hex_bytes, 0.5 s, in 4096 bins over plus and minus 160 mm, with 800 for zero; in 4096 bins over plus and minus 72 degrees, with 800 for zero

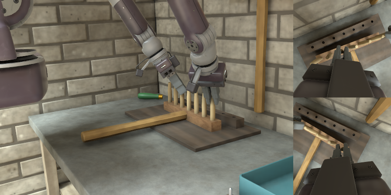R 184 240 936, 24 84 49, 90 0 -43, 12. L 109 242 1094, 54 84 -4, -9 1 -100, 12. Base. Camera 348, -1 23 97, 100 5 0

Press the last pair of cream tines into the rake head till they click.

880806766800800800FFF8697EA7827FE7FD7FFFFF800800800
